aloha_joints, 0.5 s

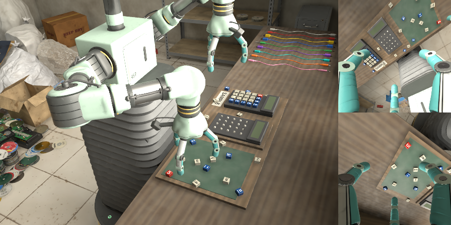R joints 115 54 -108 104 -110 108 103, 474 -310 141, 0 0 -100, -1 100 0, 121, tips 0 -68 147, 59 34 147, -59 34 147. L joints 126 7 -95 78 -96 120 -68, 455 -20 308, 0 0 -100, -15 -99 0, 120, tips 0 68 147, 59 -34 147, -59 -34 147. Torso joints 317. Base. Camera 769 -892 744, -43 70 -57, 88 47 -8
[2.201, 0.128, -1.661, 1.361, -1.671, 2.088, -1.185, 0.84, 0.000, 0.068, 0.147, 0.059, -0.034, 0.147, -0.059, -0.034, 0.147, 2.016, 0.937, -1.887, 1.818, -1.921, 1.888, 1.794, 0.85, 0.000, -0.068, 0.147, 0.059, 0.034, 0.147, -0.059, 0.034, 0.147, 0.317, 0.000, 0.000, 0.000]

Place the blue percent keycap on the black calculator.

[2.110, 0.462, -1.739, 1.672, -1.728, 1.956, -1.523, 0.60, 0.000, 0.056, 0.147, 0.040, -0.023, 0.147, -0.040, -0.023, 0.147, 2.002, 0.921, -1.873, 1.828, -1.916, 1.879, 1.826, 0.62, 0.000, -0.055, 0.147, 0.042, 0.024, 0.147, -0.042, 0.024, 0.147, 0.317, 0.000, 0.000, 0.000]
